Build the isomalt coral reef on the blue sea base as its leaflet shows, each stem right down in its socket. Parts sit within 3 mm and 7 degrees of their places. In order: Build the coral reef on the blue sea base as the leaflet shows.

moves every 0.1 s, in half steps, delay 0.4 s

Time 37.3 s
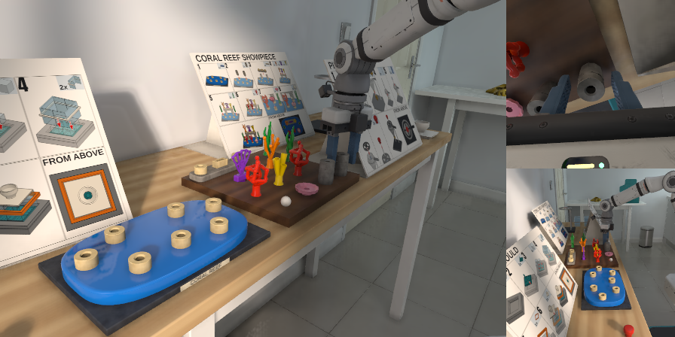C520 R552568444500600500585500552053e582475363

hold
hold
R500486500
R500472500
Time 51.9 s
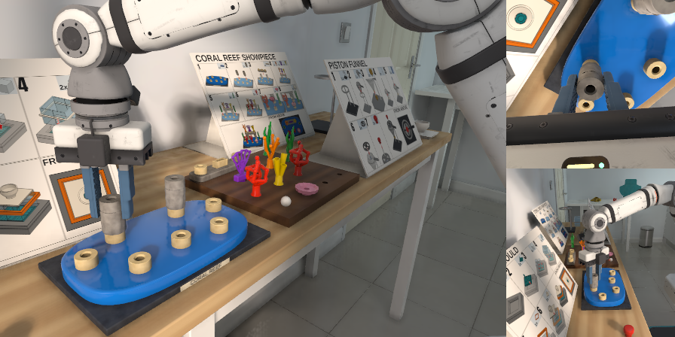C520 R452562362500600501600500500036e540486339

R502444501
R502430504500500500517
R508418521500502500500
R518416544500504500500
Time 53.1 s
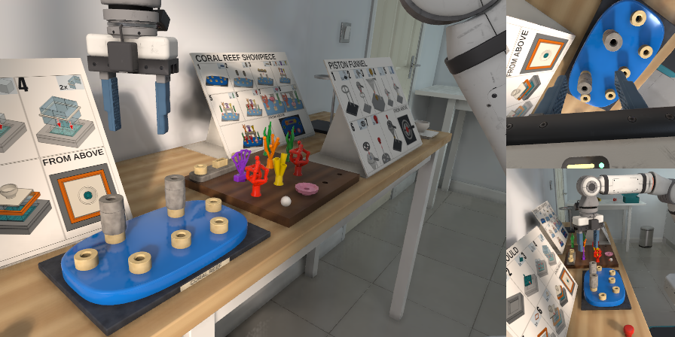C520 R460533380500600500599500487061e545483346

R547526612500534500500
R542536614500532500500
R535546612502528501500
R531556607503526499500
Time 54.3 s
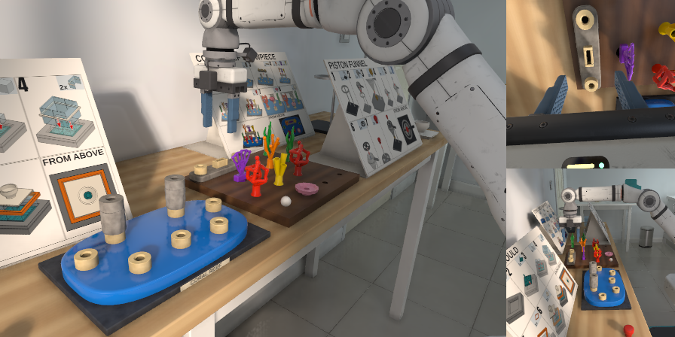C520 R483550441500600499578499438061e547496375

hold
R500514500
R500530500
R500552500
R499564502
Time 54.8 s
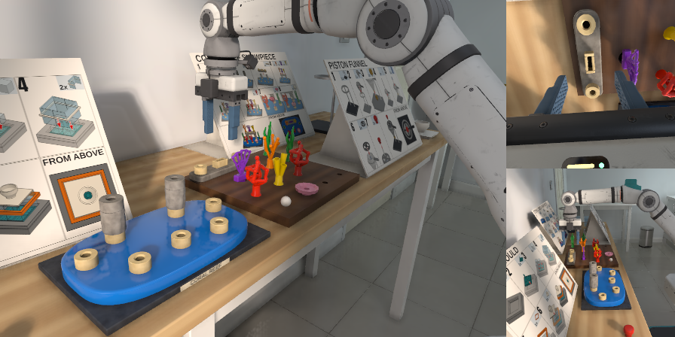C520 R483553441500600500578500438061e548496375

R500568500
R500560500
R500546500
R500532500
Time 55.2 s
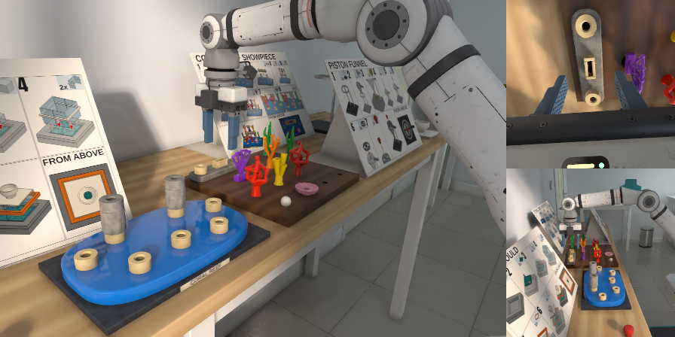C520 R483560441500600500578500438061e547496375

R500516500
hold
hold
R501500498500500500460
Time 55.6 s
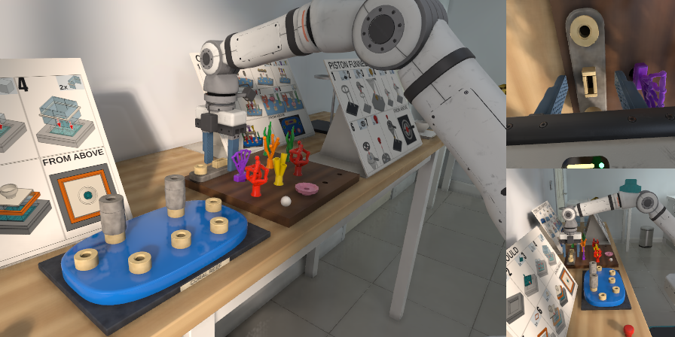C520 R483571441500600500578499438061e547497376

R501500498500500500460
R500498500500500500460
R500498500500500500460
R500500500500500500460
R500500500500500500490
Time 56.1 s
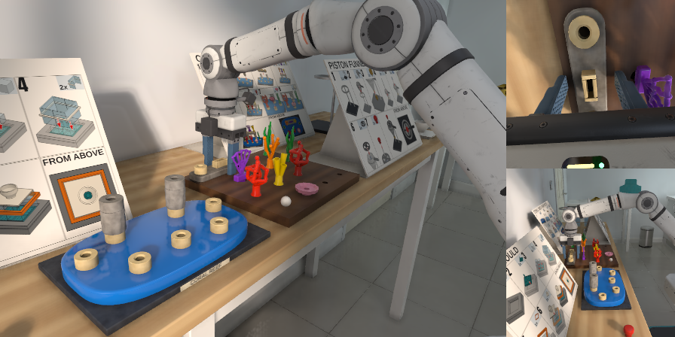C520 R483573441500600500578500438061e546497376

R500500500500500500490
R500500500500500500490
hold
hold
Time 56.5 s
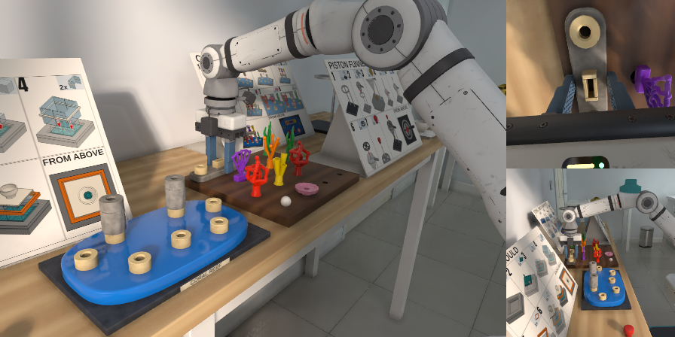C520 R483572441500600500578500438041e546497376

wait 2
R500488500
R500474500
R499454497
R498438492
R491420472
R484406449
R477404426500502500500
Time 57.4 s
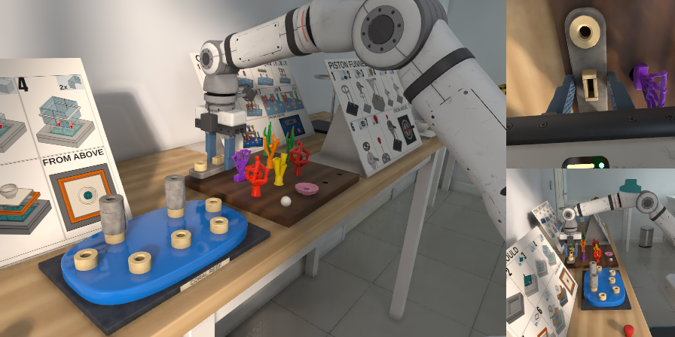C520 R483569441500600500578500438041e547497376

R474410412
R470420403
R467426396
R464436392
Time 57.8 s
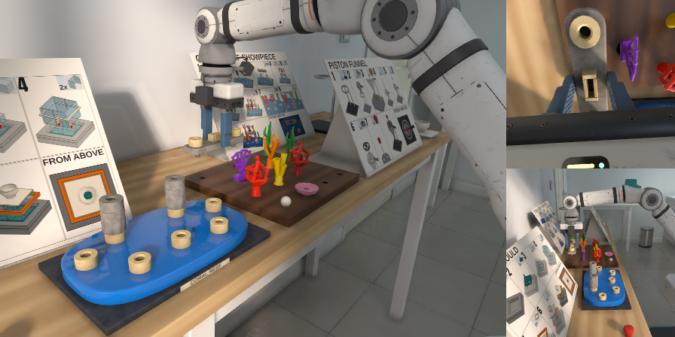C520 R480553434500600500578500438041e548493372

R465448388500502500500
R463468382
R464488378498502499500
R463516380
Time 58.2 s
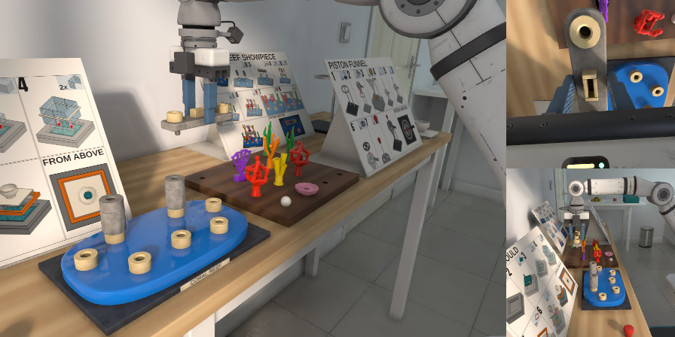C520 R474537414500600500578500437041e549487361

R463538387
R469558407
R478568431499500502500
R489564463
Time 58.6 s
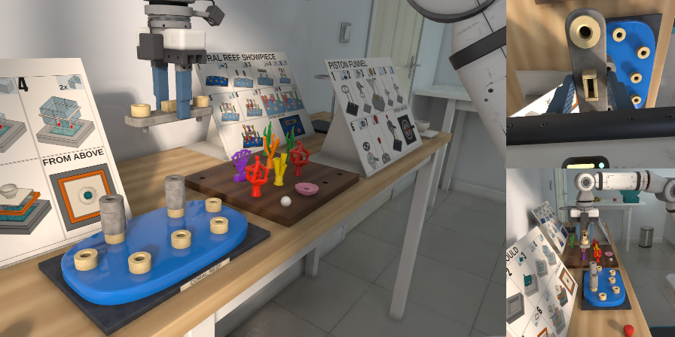C520 R467532391501600500577500436041e549483350

R496546484
R499522497
hold
hold
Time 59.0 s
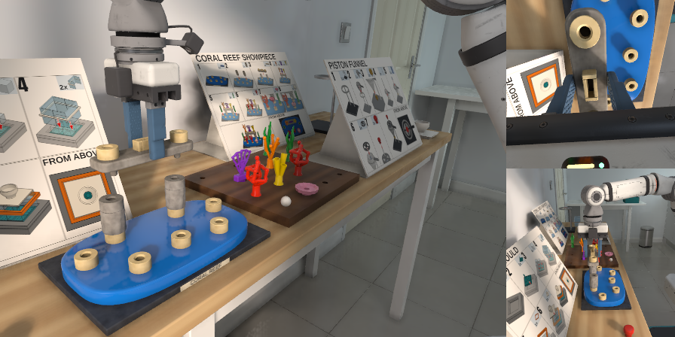C520 R461545373501600500577499436041e548481343

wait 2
R500502500
R502504501500502500500
R502508501
R502508501
R500510500
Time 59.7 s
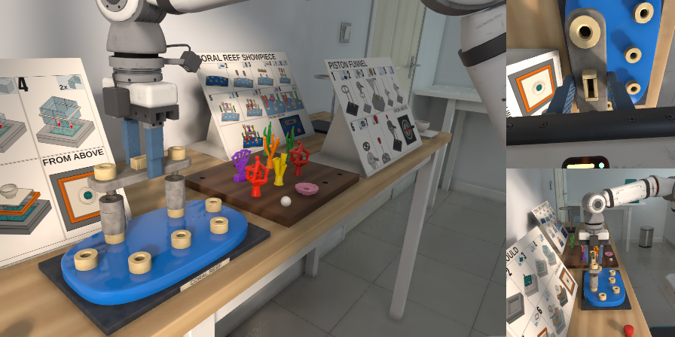C520 R461549372500600500577500436041e548481342

R500510500
R501510498
R503510499
R500508500
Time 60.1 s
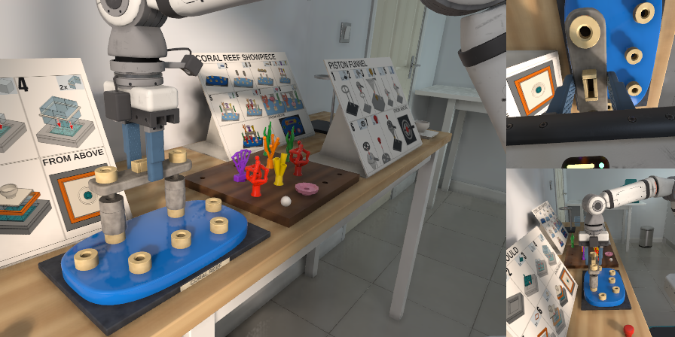C520 R461551373500600500576500435041e548481342

R500508500
R500508500
hold
hold
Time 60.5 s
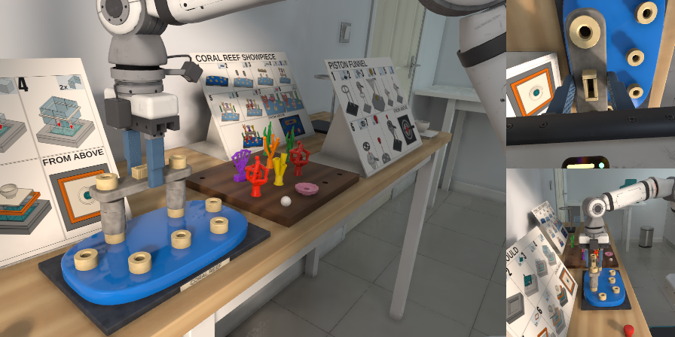C520 R461553372501600500576500435041e548481342

R502502501500500500512
R502500501
hold
hold
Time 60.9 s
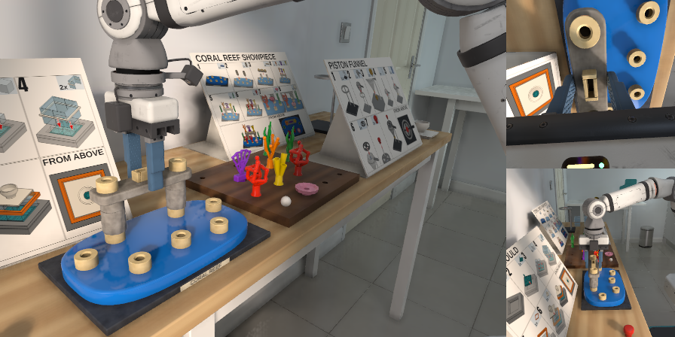C520 R461554372500600500576500435041e547481342

hold
hold
hold
hold
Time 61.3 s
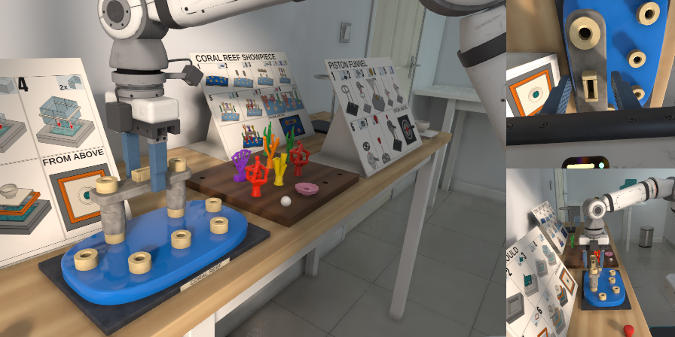C520 R461554373500600500576500435053e548481342

R501484498
R502464501500500500505
R505440508
R514426520
R529418545500504500500
R547418570500508500500
R559430589500514500500
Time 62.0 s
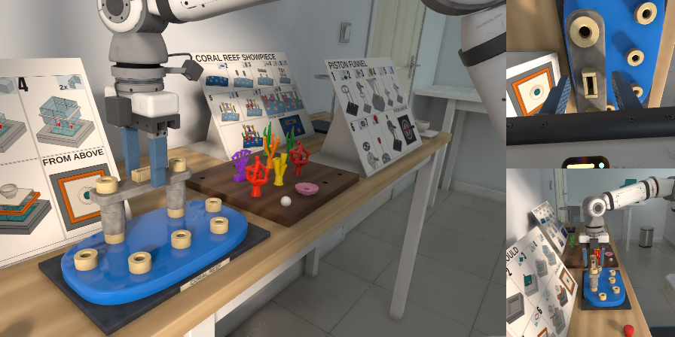C520 R461551373500600500576500435053e548481342

R564444596500518500500
R565456602501522498500
R567462606501522498500
R569476607501522498500
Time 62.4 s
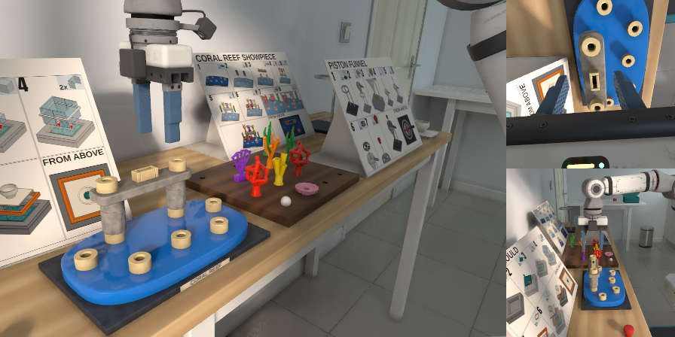C520 R467535381500600500574500433058e552479344

R571488608500522500500
R571502608500522500500
R571514608500522500500
R569528607501522498500
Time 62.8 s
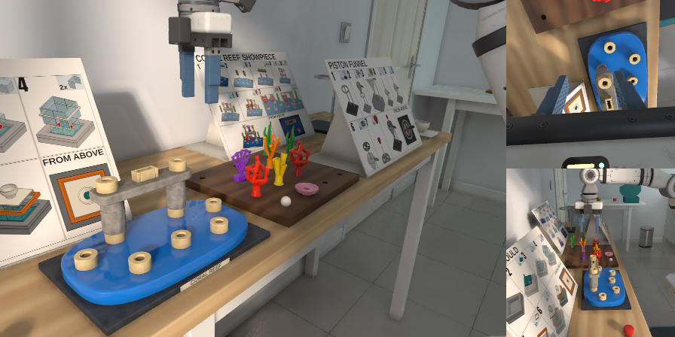C520 R479525401500600500564500424058e556479351

R568538604501522498500
R564550599501520498500
R561560593502516501500
R552576577502512501500
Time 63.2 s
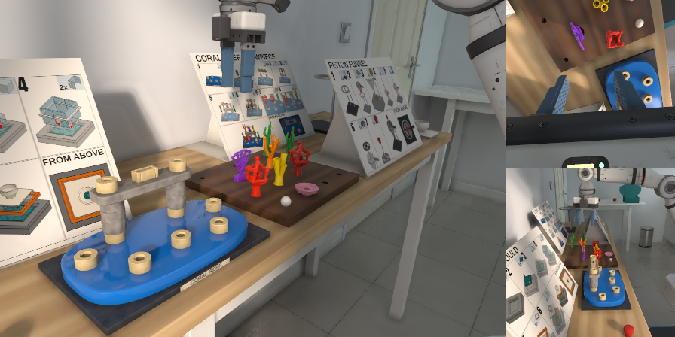C520 R494525423500600499552500414058e560481360

R539582559
R522570534501504498500
R510548515
R502522504
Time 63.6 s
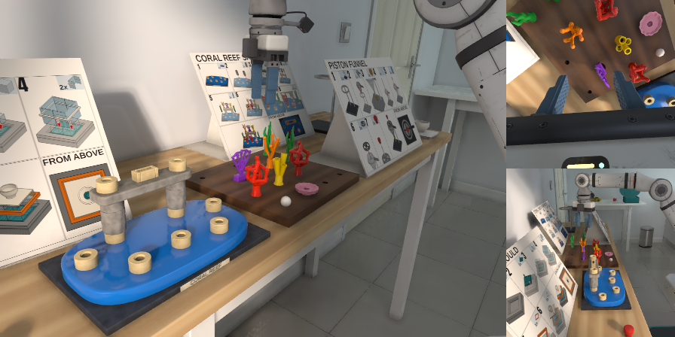C520 R506534443500600499540499408058e563484370

R500508500
hold
hold
hold
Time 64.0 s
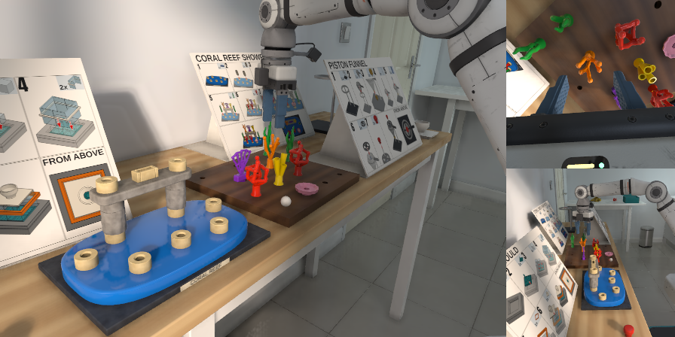C520 R512548451500600500536500407058e563487375

R498512499500498500500
R498528499500494500500
R498546499
R498552499500496500500
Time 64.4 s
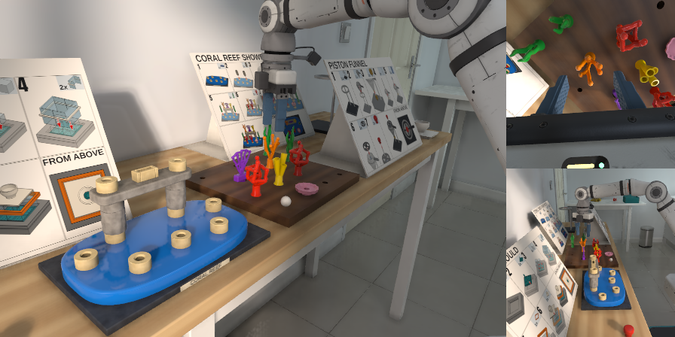C520 R512549451500600500536500407058e563487375

R499548497
R501534498
R500516500
hold
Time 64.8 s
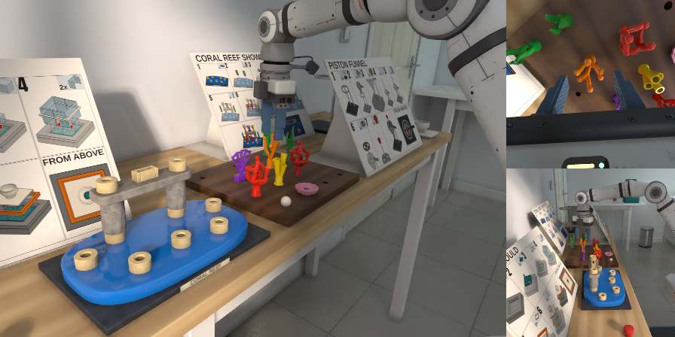C520 R512556451500600500539500408058e563487375

hold
R500498500502500501460
R502498501502500501460
R501500498500500500460
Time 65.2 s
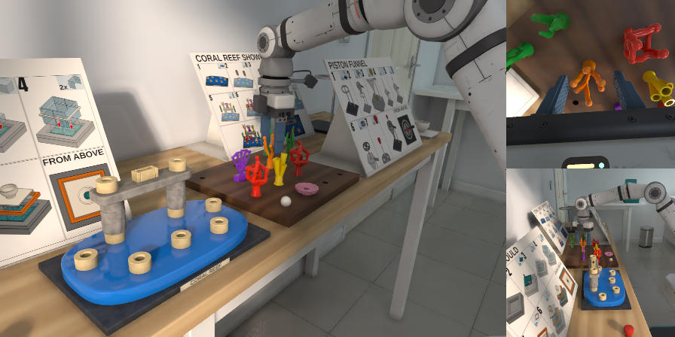C520 R512562451501600500539500408058e563488376

R501500498500500500460
R500500500500500500460
R500498500500500500462
hold
hold
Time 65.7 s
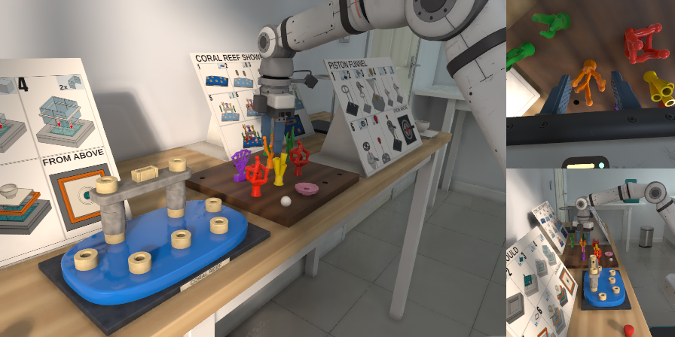C520 R512562451500600500539500408047e563487375

R500486500
R500470500
R499448497
R495434490
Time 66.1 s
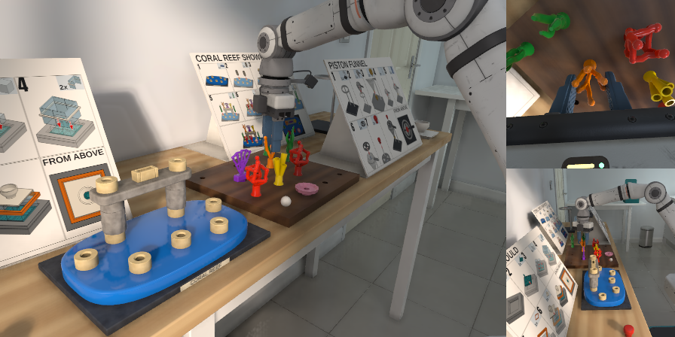C520 R511562451500600500539500408037e563487375

R479416469
R465406446
R453404423500502500500
R447412410
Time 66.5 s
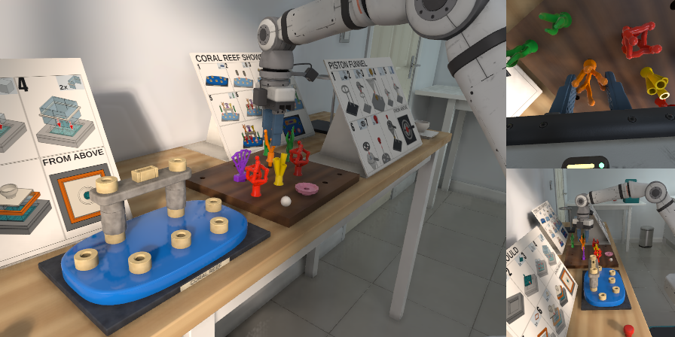C520 R511557451500600500539500408037e563487375

R440422401497502501500
R438430397497502501500
R440436394
R440442390500502500500
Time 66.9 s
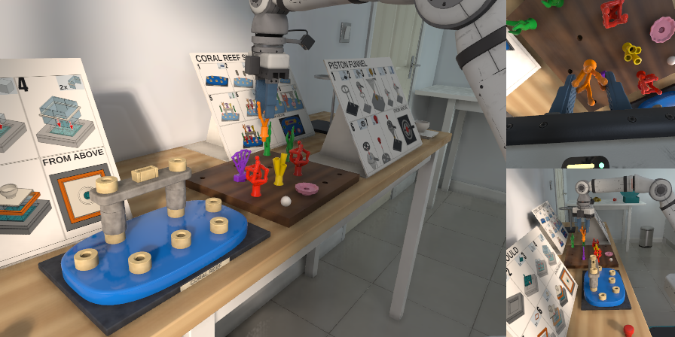C520 R505539441500600501539501408037e563483368

R441450385
R439460384500504500500
R434470384
R430482383
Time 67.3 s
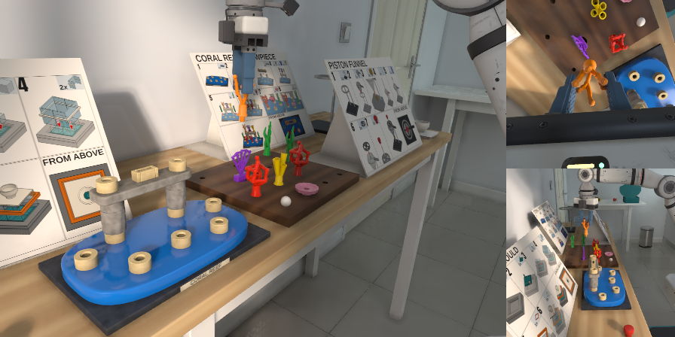C520 R493524421500600500538500407037e560480359

R423496387497502501500
R420508389
R414520395
R413534399499502502500
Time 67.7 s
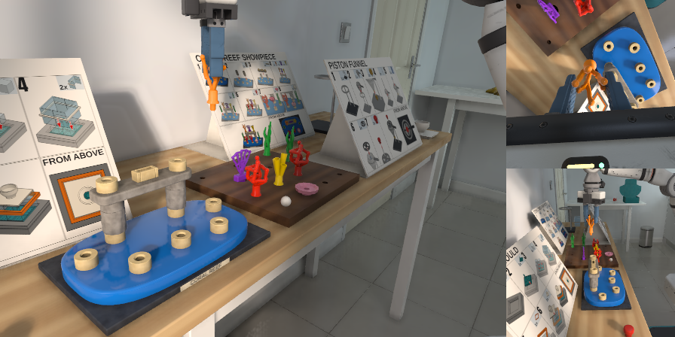C520 R481515398500600501536501407037e557478349

R423550414
R436562431
R461560460
R482548483
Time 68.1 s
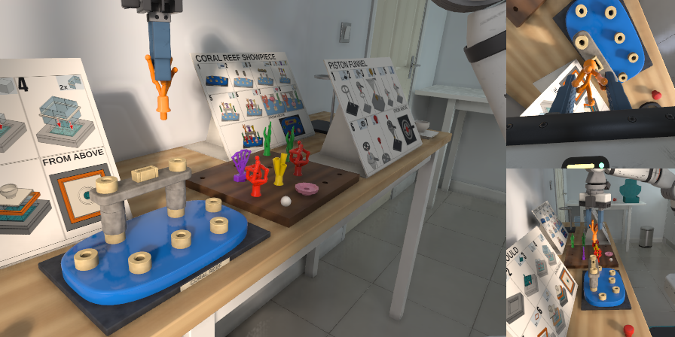C520 R465516375500600501535500406037e549481343

R497524498
R500508500500500500500
hold
hold
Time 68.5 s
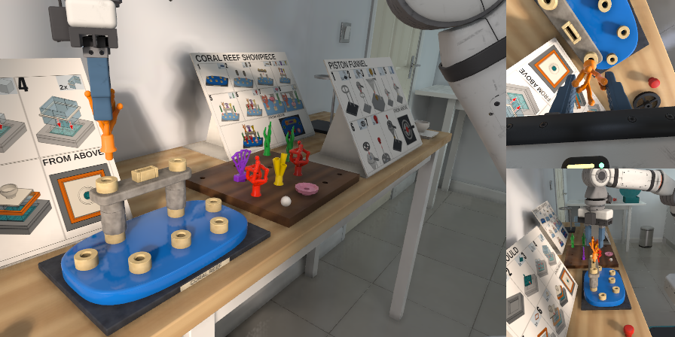C520 R452528361500600501534500406037e541485339

hold
hold
hold
R499502502500502500500
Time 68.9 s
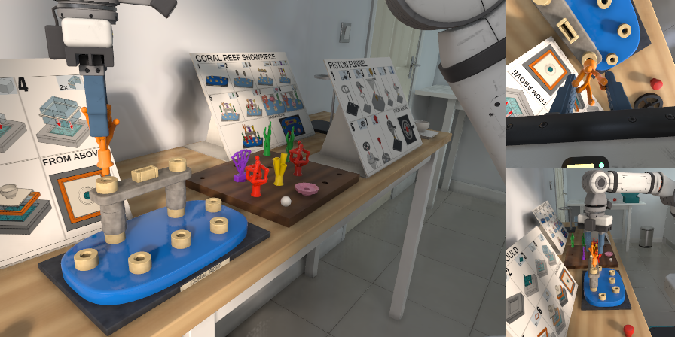C520 R452531361500600500534500406037e541485338

R499506502
R499510502500502500500
R500510500
R500510500
R500510500
R500510500
R500510500
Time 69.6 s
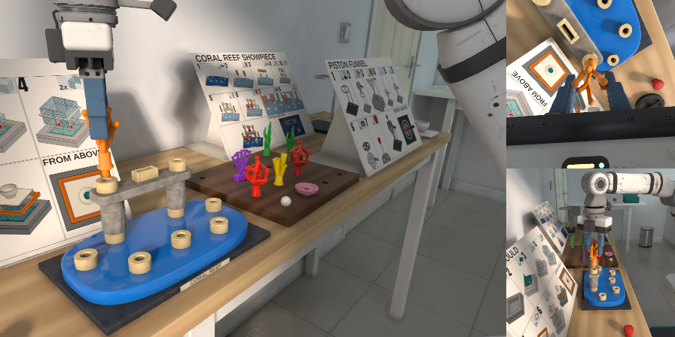C520 R451532361500600500533500406037e540485339

R500512500
R500510500
R500506500
hold
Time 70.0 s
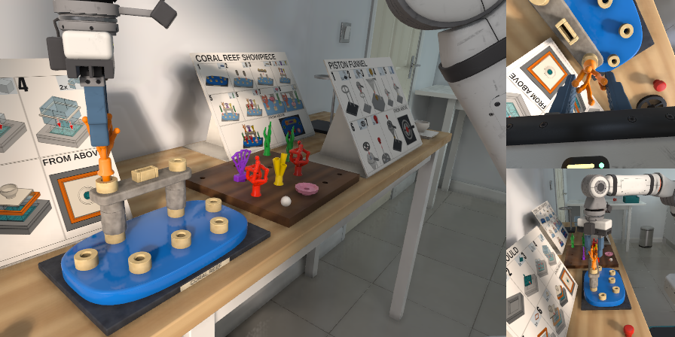C520 R451534361500600500533500405037e541485339

hold
hold
R500502500
R500504500
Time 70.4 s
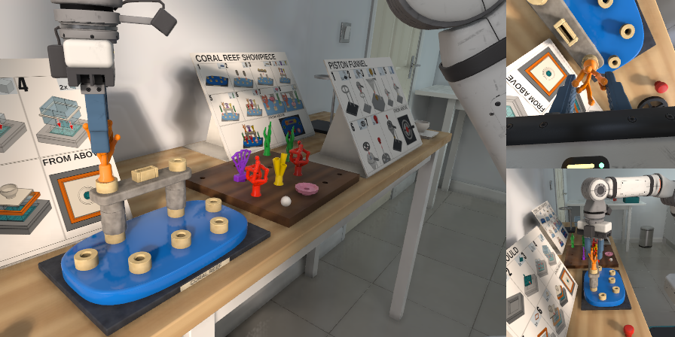C520 R451536361500600500533500405037e541485339

hold
hold
R500502500500500500514
R500500500
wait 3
R502482501
R502464501
R500444500
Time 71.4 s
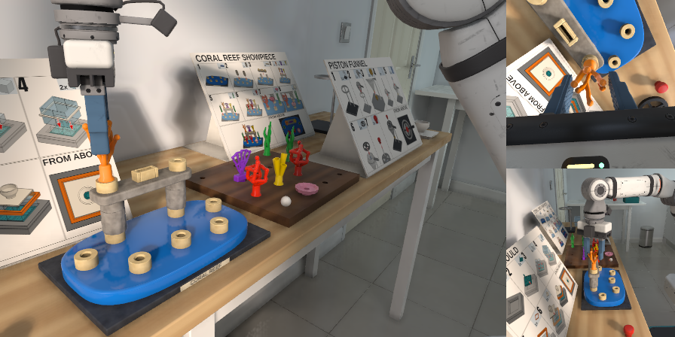C520 R451536361500600500533500405050e541485339

R503434502500500500483
R517428515
R538428534500498500500
R560436559500492500500
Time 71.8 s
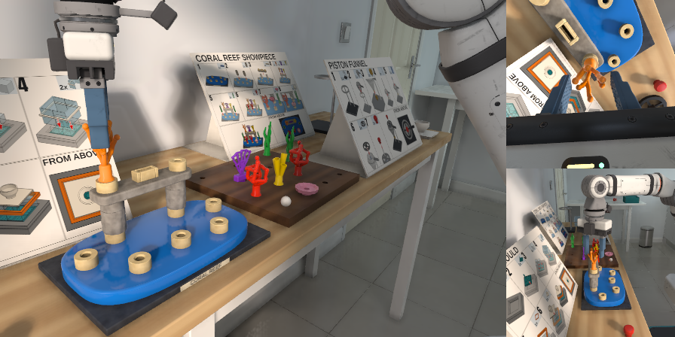C520 R451533361500600500533500405051e541485339

R575448577500486500500
R583466592500480500500
R580484599501474498500
R573508604501472498500
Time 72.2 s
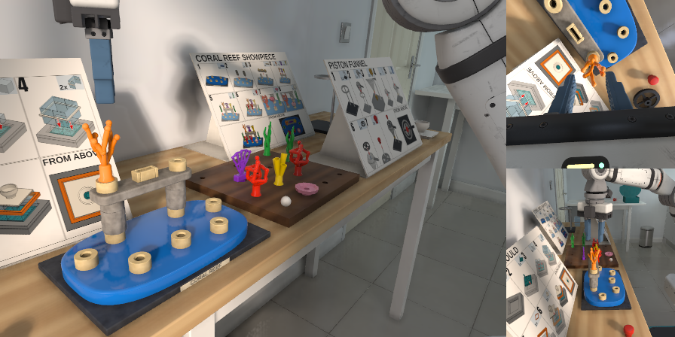C520 R455519364500600500533500406034e541485340

R565526609501472498500
R559542608500472500500
R553550606500472500500
R549558604501472498500
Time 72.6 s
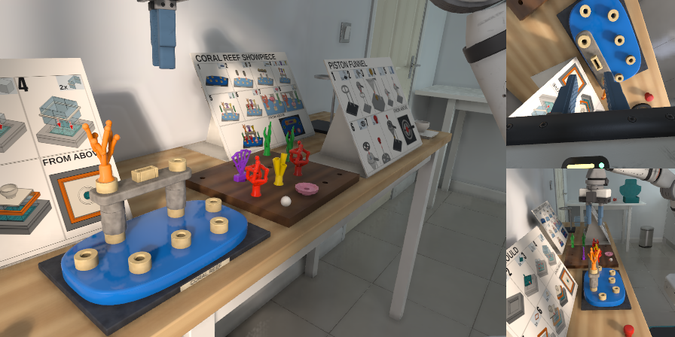C520 R470512382500600500545500411034e551480345

R548564603503472499500
R547574596503474499500
R544582587502478501500
R536592568500484500500
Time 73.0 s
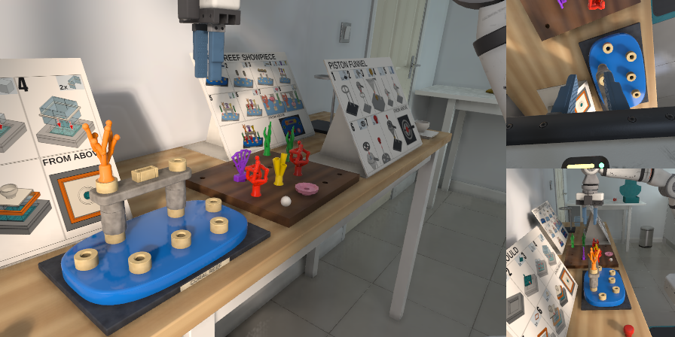C520 R482519403500600499562500422034e557479352

R526594550500490500500
R514576527
R505552510
R502524501
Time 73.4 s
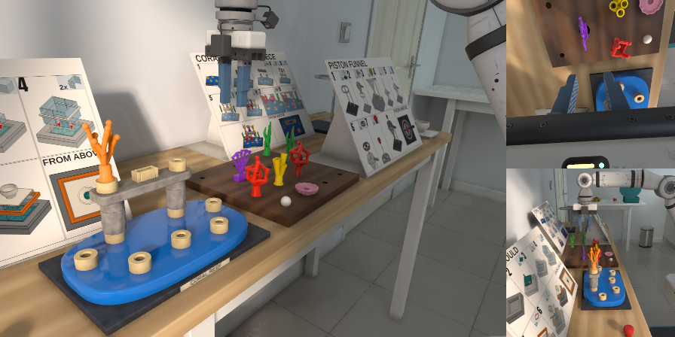C520 R492534423500600500575500434034e559481360

hold
hold
hold
hold
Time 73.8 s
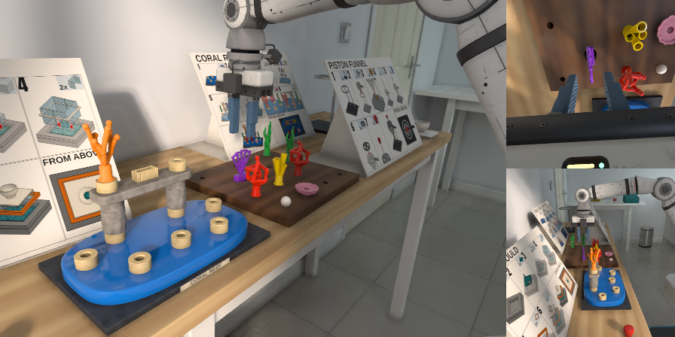C520 R495550430500600499578500438034e559482364

R500514500
R500534500
R500558500
R500570500
R500574500
R500566500
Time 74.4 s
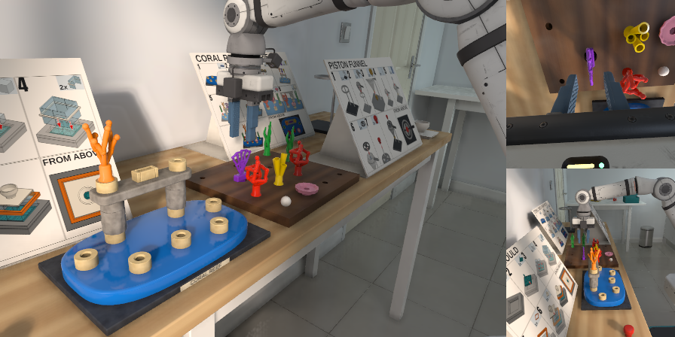C520 R495551430500600500578500437034e559482364

R500550500
R500536500
R500518500
hold
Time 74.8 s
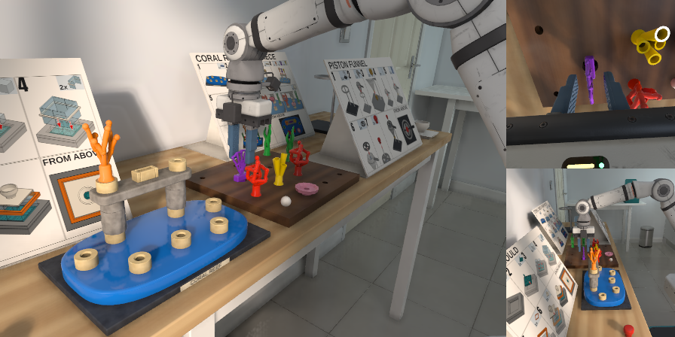C520 R495564430500600499578500437034e558484365

hold
R500498500501500498466
R500500500
hold
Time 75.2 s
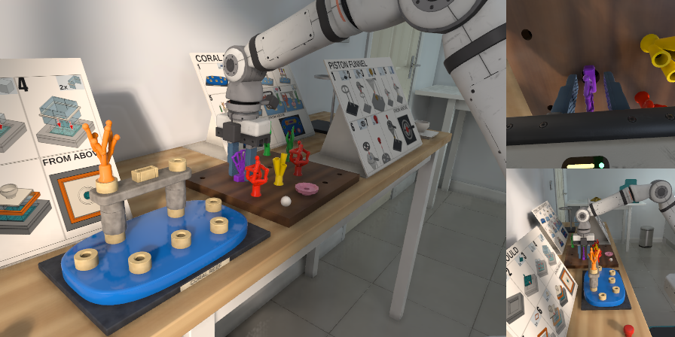C520 R495573430500600499578500437034e556485367

hold
hold
hold
hold
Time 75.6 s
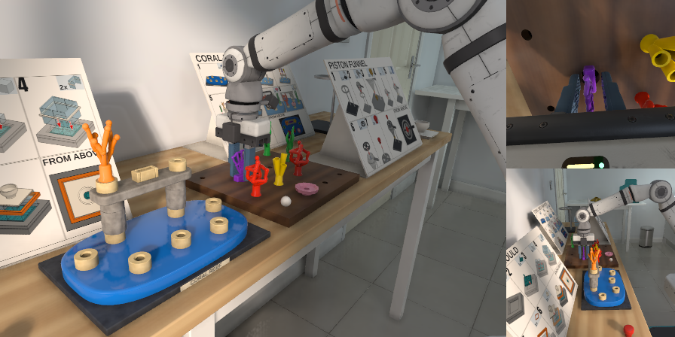C520 R495572430500600500578500437023e556485367

hold
R500488500
R500474500
R499456497
R497446493
R486426477
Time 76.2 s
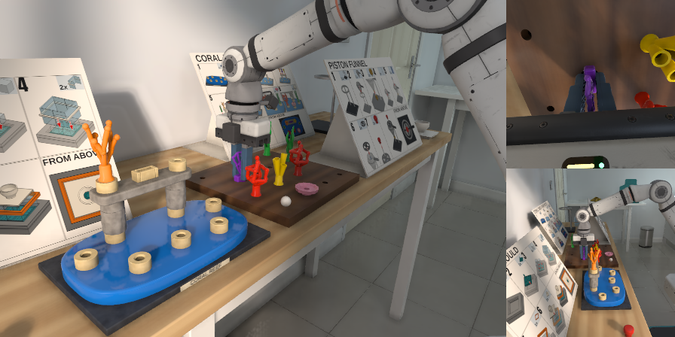C520 R495573430501600500578500437013e556485367

R476412458
R466402440
R459406431
R455410427499502502500
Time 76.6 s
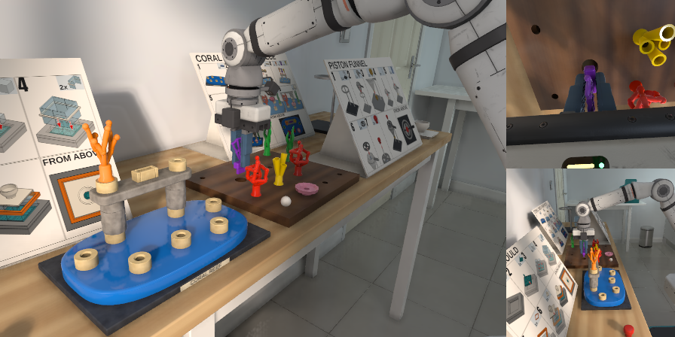C520 R495564429500600500578500437013e557484365

R454416421
R451420415500502500500
R447432410498502499500
R441450404498502499500
